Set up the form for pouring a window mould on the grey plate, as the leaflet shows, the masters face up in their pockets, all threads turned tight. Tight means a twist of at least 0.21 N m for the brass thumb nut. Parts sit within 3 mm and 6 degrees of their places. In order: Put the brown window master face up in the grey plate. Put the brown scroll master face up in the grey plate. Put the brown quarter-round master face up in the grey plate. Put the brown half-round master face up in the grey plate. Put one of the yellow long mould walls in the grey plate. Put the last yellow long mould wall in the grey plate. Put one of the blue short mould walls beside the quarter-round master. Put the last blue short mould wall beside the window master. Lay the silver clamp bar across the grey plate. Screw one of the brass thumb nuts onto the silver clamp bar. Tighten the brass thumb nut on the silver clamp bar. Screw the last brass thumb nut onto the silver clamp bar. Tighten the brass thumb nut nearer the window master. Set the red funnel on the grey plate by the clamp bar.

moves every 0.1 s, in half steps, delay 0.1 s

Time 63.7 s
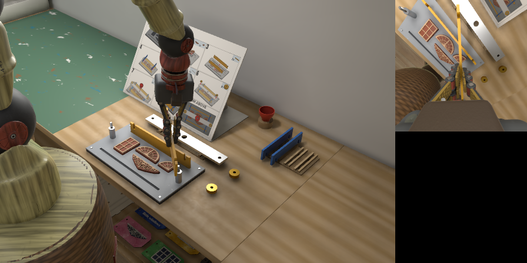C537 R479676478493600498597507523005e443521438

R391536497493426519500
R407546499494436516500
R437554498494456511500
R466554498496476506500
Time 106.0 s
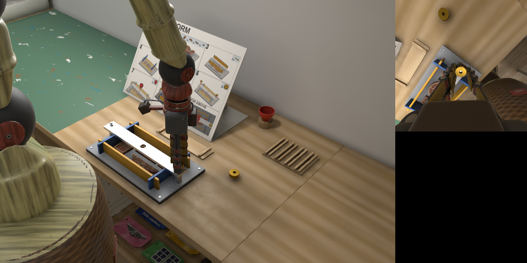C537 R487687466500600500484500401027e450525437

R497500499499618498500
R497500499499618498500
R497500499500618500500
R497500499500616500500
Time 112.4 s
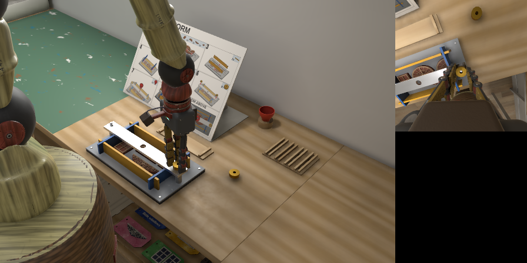C537 R487687466500600500541500409027e450525437

R498496496498618501500
R498496496498616501500
R497496497498616501500
R497496497498618501500
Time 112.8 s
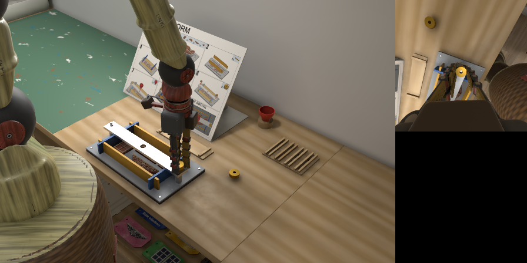C537 R487687466500600500456500410027e450525437

R497496499498618501500
R497496499498616501500
R497496499498616501500
R497496499498618501500
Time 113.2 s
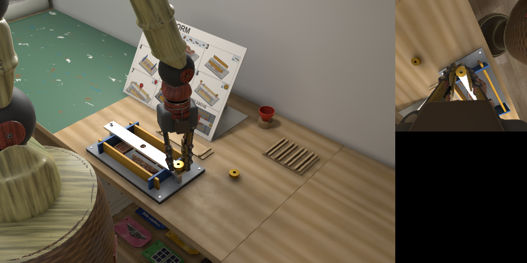C537 R487687466500600500403500477027e450525437

R497496499498618501500
R497496499500610500510
R497496499500572500500
R497496499500528500500
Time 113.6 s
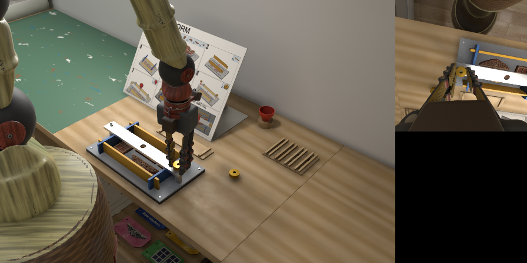C537 R487687466500600500417500556027e450525437

R497496499500506500500
hold
hold
hold
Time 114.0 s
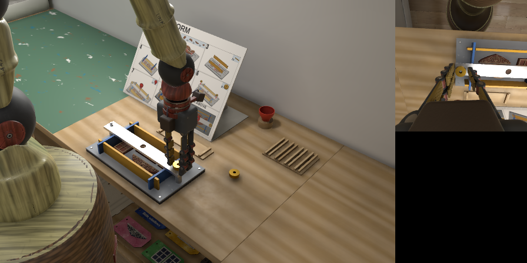C537 R487687467500600500421500561037e450525437

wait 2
R499496498500450500500
R498496496500402500500
R497496497500384500500
R497498497501382502500
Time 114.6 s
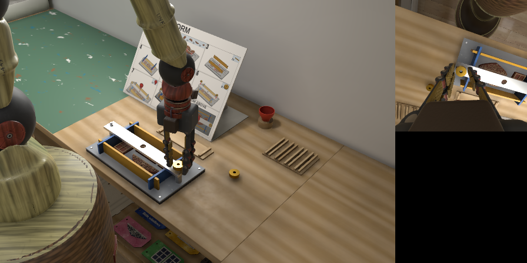C537 R487687466500600499404500529037e450525437

R499498498501382502500
R499496498502382499500
R498496496502382499500
R498496496500382500500
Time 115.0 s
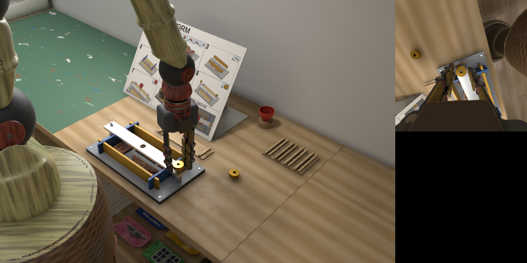C537 R487687467500600500417500444037e450525437

R499498498500384500500
R499498498500384500500
R499496498500382500500
R499496498501382502500
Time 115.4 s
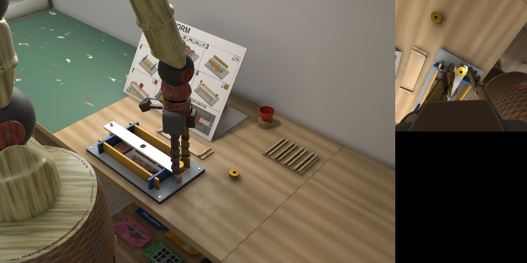C537 R487687466500600500491500400037e450525437

R499496498501382502500
R499498498502382499500
R499496498502382499500
R499496498500382500500
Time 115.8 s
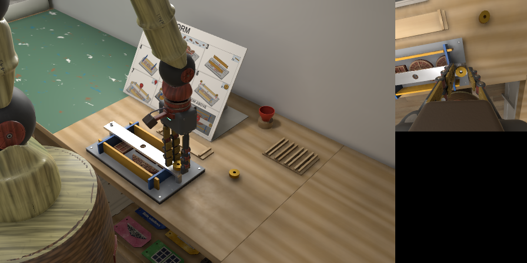C537 R487687466500600500572500431037e450525437

R499496498500382500500
R499498498500382500500
R499498498502384499500
R497498499502384499500
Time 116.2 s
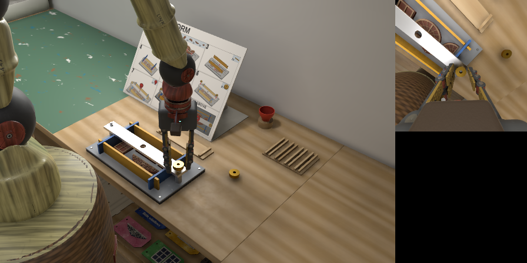C537 R487687466500600500599500513037e450525437

R497496497500382500500
R497496499500382500500
R497496499502382499500
R497498499500382500500
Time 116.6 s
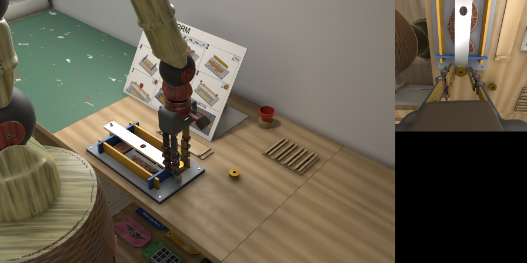C537 R487687467500600500553500585037e450525437

R499496498500382500500
R499496498500390500482
R497498497500430500500
R497498497500472500500
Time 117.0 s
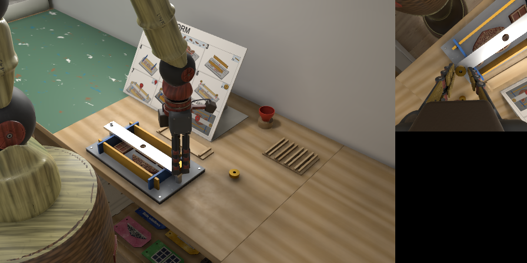C537 R487687467500600500469500595037e450525437

hold
hold
hold
hold
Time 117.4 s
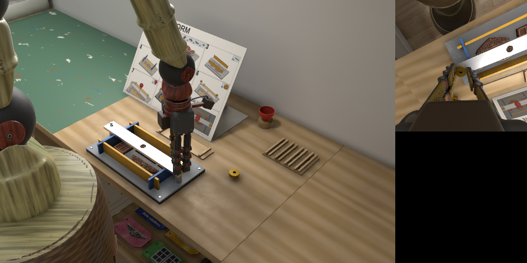C537 R487687467500600499458501591028e450525437

hold
hold
R499496498502550499500
R499496498500600500500
